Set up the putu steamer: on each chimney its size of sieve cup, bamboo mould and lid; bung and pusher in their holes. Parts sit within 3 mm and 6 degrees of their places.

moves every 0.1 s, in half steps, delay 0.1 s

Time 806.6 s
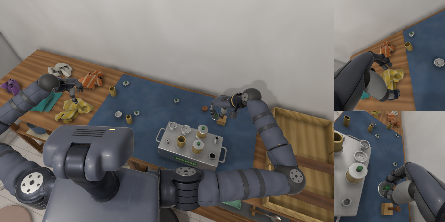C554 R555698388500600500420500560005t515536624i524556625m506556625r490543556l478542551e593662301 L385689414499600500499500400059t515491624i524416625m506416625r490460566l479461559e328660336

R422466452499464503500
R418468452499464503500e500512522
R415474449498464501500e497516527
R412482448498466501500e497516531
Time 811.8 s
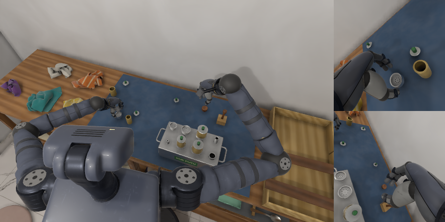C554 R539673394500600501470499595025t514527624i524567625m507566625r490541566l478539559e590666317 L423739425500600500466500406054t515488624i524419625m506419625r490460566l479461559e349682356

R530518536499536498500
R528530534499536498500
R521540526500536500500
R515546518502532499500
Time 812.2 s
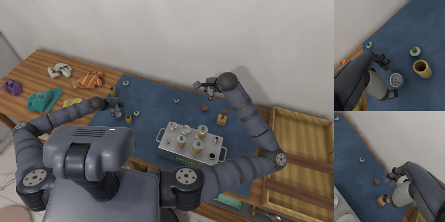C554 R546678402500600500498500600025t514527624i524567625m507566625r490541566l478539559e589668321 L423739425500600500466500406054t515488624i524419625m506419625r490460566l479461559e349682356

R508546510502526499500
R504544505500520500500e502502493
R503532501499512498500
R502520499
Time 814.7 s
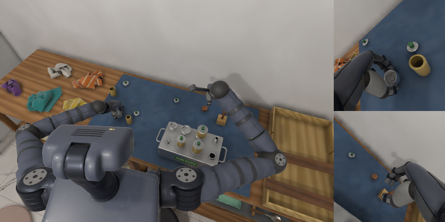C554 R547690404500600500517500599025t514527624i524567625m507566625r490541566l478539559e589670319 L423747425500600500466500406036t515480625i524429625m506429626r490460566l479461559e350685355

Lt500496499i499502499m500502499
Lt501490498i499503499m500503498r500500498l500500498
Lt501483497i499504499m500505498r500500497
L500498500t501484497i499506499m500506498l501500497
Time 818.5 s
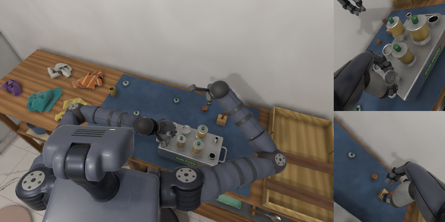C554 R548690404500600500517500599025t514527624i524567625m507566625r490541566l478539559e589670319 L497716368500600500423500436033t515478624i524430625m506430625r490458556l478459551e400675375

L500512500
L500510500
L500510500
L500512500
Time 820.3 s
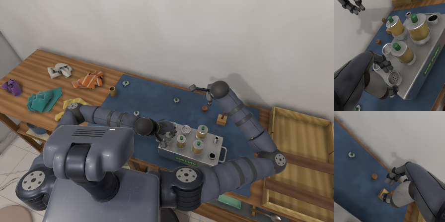C554 R548690404500600500517500599025t514527624i524567625m507566625r490541566l478539559e589670319 L495715368500600500423500437040t515481625i523427625m506426626r490458556l478459551e398674376

L409488515500512500500i500498500r500501504l501501505
L399500516500514500500r500500503l501501504
L401510516500514500500r500500502l501501504
L405518514500516500500r500500502l500500502e391502460
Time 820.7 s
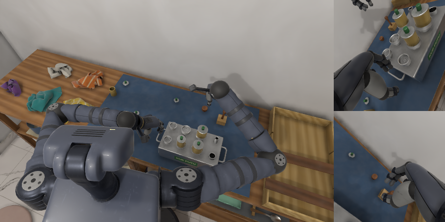C554 R547690404500600500517500599025t514527624i524567625m507566625r490541566l478539559e589670319 L478711371500600500418500443046t515484624i524423625m506423626r490460562l479460557e378672373

L408524515498516501500r500500502l500500502e394502452
L408534515498516501500r500500502l500500501e400506444
L411542514500516500500r500500502
L426550513500514500500
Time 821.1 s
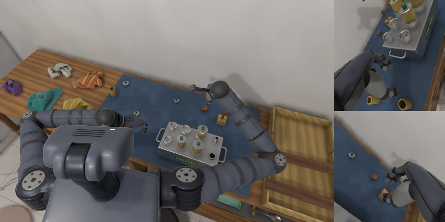C554 R548690404500600500517500599025t514527624i524567625m507566625r490541566l478539559e589670319 L457717374500600500412500453046t515484624i524423625m506423626r490460565l479461559e355674363

L441558509501510502500
L462554508501508502500
L480548503
L492534501500502500500
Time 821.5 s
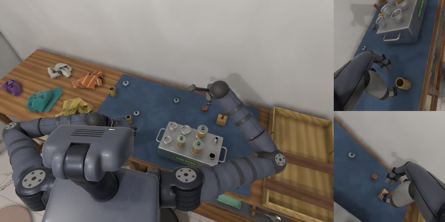C554 R547690404500600500517500599025t514527624i524567625m507566625r490541566l478539559e589670319 L444728377500600500408500461046t515484624i524423625m506423626r490460566l479461560e343677352

L498520501
L500510500
hold
hold
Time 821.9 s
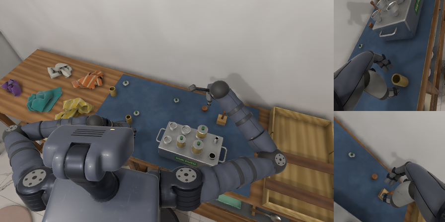C554 R547690404500600500517500599025t514527624i524567625m507566625r490541566l478539559e589670319 L443733377500600500407500462046t515484624i524423625m506423626r490460566l479461560e342680351

hold
L500508500
L501518497t500499500m500501500
L501528497t500495499i500502500m500503499
L500532500t500496500i500503500m500504500
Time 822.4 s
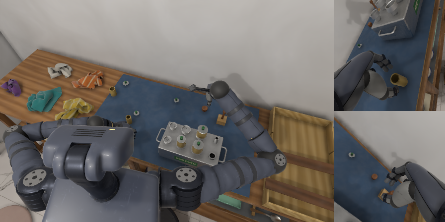C554 R547690404500600500517500599025t514527624i524567625m507566625r490541566l478539559e589670319 L443735377500600500408500462046t515484624i524423625m506423626r490460566l479461560e342681351

L500526500t500495500i500505500m500505500
L499516498i500505500m500504500
L500508500t500496500i500505500m500505500
L500506500t500496500i500505500m500505500
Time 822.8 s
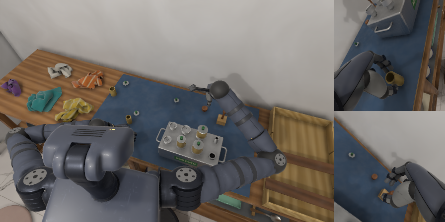C554 R547690404500600500517500599025t514527624i524567625m507566625r490541566l478539559e589670319 L443741376500600500408500462036t515478624i524428625m506428625r490460566l479461560e343684350

L500504500t500496500i500505500m500505500
L500502500t500496500i500505500m500505500
Lt500501500i500505500m500502500
Lt500497499i500501499
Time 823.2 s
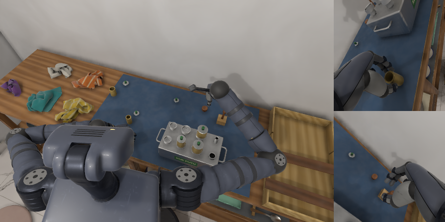C554 R547690404500600500517500599025t514527624i524567625m507566625r490541566l478539559e589670319 L443742376500600500408500462027t515475625i524433625m506433626r490460566l479461560e343684350

Lt501491498i499502499m500503498r500500498l500500498
Lt501484497i499504499m500505498r500500497l501500497
Lt501485497i499506499m500506498
L500486500i499507498m500507497r500500497l501499497
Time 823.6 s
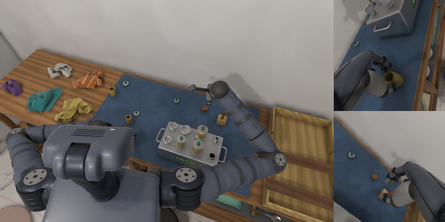C554 R547690404500600500517500599025t514527624i524567625m507566625r490541566l478539559e589670319 L443742376500600500408500462026t515474624i523433625m506434625r490460564l479461558e343684350

L502470499i499508498m500508497r500500497
L510452498l500500498e506472515
L522436496498498501500t501486496r500500497l500500498
L544426492
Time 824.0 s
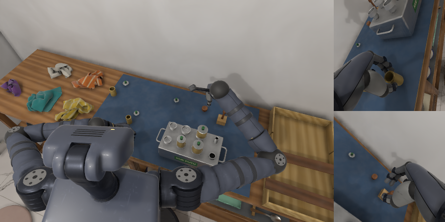C554 R547690404500600500517500599025t514527624i524567625m507566625r490541566l478539559e589670319 L444736376500600500408500462025t515474624i524434625m507434625r490460561l479460555e343681352

L563424491500496500500r500499497l500499498
L575428489500496500500
L581436487500496500500
L584442486500494500500r499499499l500499498
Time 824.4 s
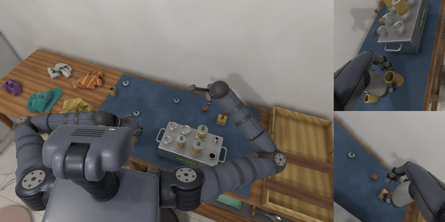C554 R547690404501600500517500599025t514527624i524567625m507566625r490541566l478539559e589670319 L456720374500600500409500460025t515474624i524434625m507434625r490459558l479459553e354676362

L587446487500494500500e591468549
L591452485500496500500e597466543
L592458485500496500500r500498499e603470534
L589466486500496500500
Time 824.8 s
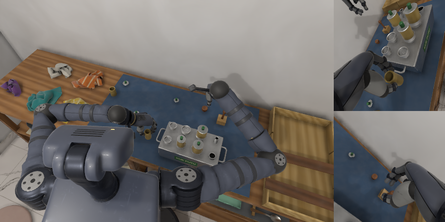C554 R547690404501600500517500599025t514527624i524567625m507566625r490541566l478539559e589670319 L475708371500600500410499456025t515474624i524434625m507434625r490459557l478458551e374669372

L582476486501496497500
L568492487
L548504493500498500500
L526512497
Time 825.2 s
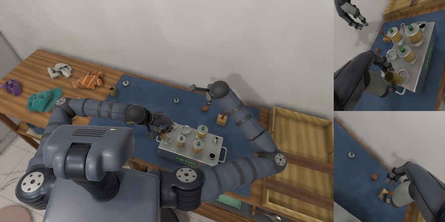C554 R548690404500600500517500599025t514527624i524567625m507566625r490541566l478539559e589670319 L493703368500600500411500454025t515474624i524434625m507434625r490457556l478458551e393666376

L510514498
L500510500
hold
hold
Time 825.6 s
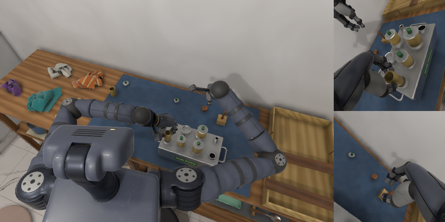C554 R548690404500600500517500599025t514527624i524567625m507566625r490541566l478539559e589670319 L497705368500600499412499453025t515474624i524434625m507434625r490457556l478458551e397667376

hold
hold
L499504498
L499508498
L499510498
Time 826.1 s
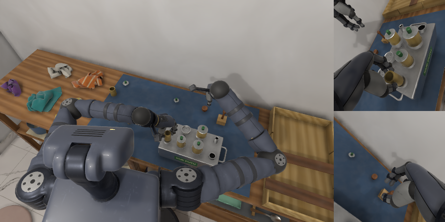C554 R548690404500600500517500599025t514527624i524567625m507566625r490541566l478539559e589670319 L497706368500600499412500453025t515474624i524434625m507434625r490457556l478458551e397667376

L500510500
L498510501
L498510501
L500512500
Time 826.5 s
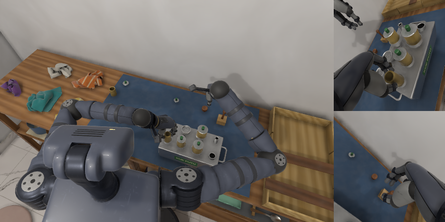C554 R548690404500600500517500599025t514527624i524567625m507566625r490541566l478539559e589670319 L497708368500600499412500453025t515474624i524434625m507434625r490457556l478458551e397669376

L500512500
L500508500
L500504500
hold
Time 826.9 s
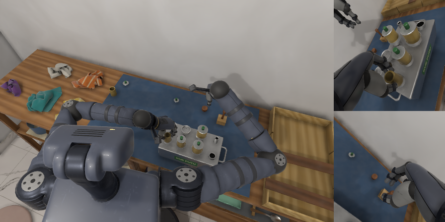C554 R548690404500600500517500599025t514527624i524567625m507566625r490541566l478539559e589670319 L497711368500600499412499453025t515474624i524434625m507434625r490457556l478458551e397670376

hold
Lt500492498i500504499m500504499
L500498500t500499500i500501500m500501500
Lt500501500i500499500m500499500
L500494500t500502500i500497500m500497500
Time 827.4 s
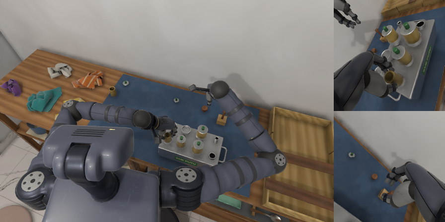C554 R548690404500600500517500599025t514527624i524567625m507566625r490541566l478539559e589670319 L497711368500600499412500453026t515474624i524434625m507434625r490457556l478458551e397670376

L499484498t500503500i500496500m500496500
L498470501t500499500i499500500m500500499
L489456506500498500500t500506500i500493500m500493500r500501502l500501501
L478448517t500507500i500492500m500493500r500500504l500502505e477464502
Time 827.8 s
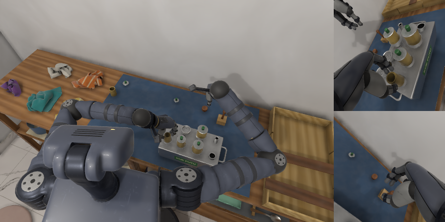C554 R548690404500600500517500599025t514527624i524567625m507566625r490541566l478539559e589670319 L497707368500600499412500453032t515477624i524430625m507430625r490457556l478458551e397668376

L456464536500496500500r500501503l500501504
L435486554500494500500i500497500m500497500r500502506l501502504
L424508560500494500500r500502505l501501504
L423522563500494500500r500500503l501501504
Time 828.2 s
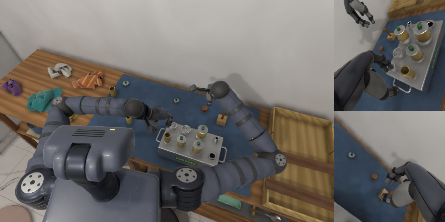C554 R548690404500600500517500599025t514527624i524567625m507566625r490541566l478539559e589670319 L488700375500600500413500450045t515483624i524423625m507423625r490458560l478460555e387664376

L425530562500492500500r500500502
L429534561500492500500r500500502
L430538558500492500500l500500501
L429542556500490500500
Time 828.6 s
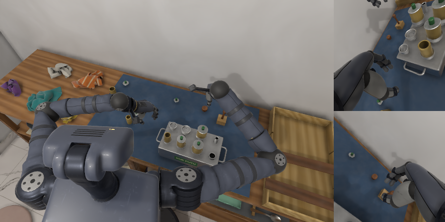C554 R547690404500600500517500599025t514527624i524567625m507566625r490541566l478539559e589670319 L472706389500600500416500446046t515484624i524423625m507423625r490459565l479461559e371669371

L432544558500490500500e445514474
L432546558500492500500
L433548555500492500500
L436552552500492500500
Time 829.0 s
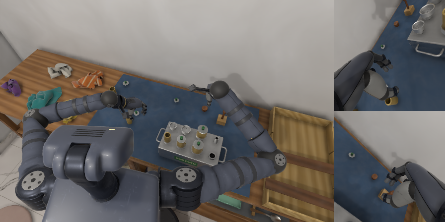C554 R547690404500600500517500599025t514527624i524567625m507566625r490541566l478539559e589670319 L456715402500600500420500440046t515484624i524423625m507423625r490459566l479461559e359673366

L442552550502494499500
L448550543502494499500
L461546532
L474540522501498502500
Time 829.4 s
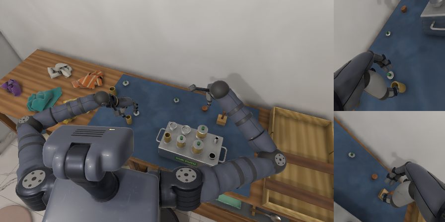C554 R547690404500600500517500599025t514527624i524567625m507566625r490541566l478539559e589670319 L443727412501600500423501436046t515484624i524423625m507423625r490459566l479461559e353678361

L485530512
L495518504
hold
L500502500
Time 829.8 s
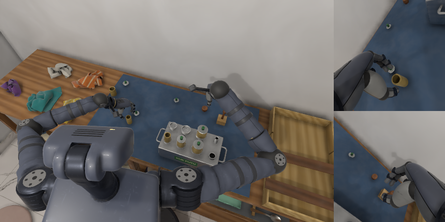C554 R548690404500600500517500599025t514527624i524567625m507566625r490541566l478539559e589670319 L440733416500600500423500436046t515484624i524423625m507423625r490459566l479461559e352681359

hold
hold
L502508499
L502518499t500499500
L501528497t500495500i500503500m499502500
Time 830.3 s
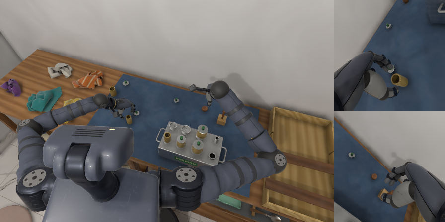C554 R547690404500600500517500599025t514527624i524567625m507566625r490541566l478539559e589670319 L440734416500600500423500436046t515484624i524423625m507423625r490459566l479461559e352681359

L501532497t500496500i500504500m500503500
L500526500t500495500i500505500m500505500
L500516500t500496500i500505500m500505500
L500508500t500496500i500505500m500505500
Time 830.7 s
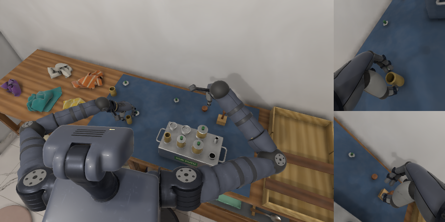C554 R547690404500600500517500599025t514527624i524567625m507566625r490541566l478539559e589670319 L440740415500600500423500436039t515480624i524427625m507426625r490459566l479461559e353684359

L500504500t500496500i500505500m500505500
L500504500t500496500i500505500m500505500
Lt500496500i500505500m500505500
Lt500500499i500506500m500505500
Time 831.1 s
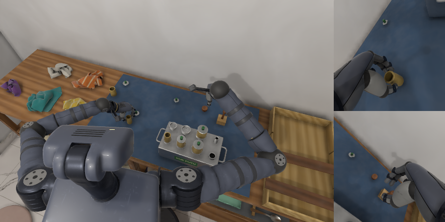C554 R547690404500600500517500599025t514527624i524567625m507566625r490541566l478539559e589670319 L440742416500600500423500436028t515476625i524433626m506432625r490459566l479461559e353685359

Lt500497499i500502499m500501499
Lt501490498i499503499m500503499r500500499l500499499
Lt501483496i499504498m500504498r500500497l501500497
L500498500t501484496i499506498m499506498l501499497
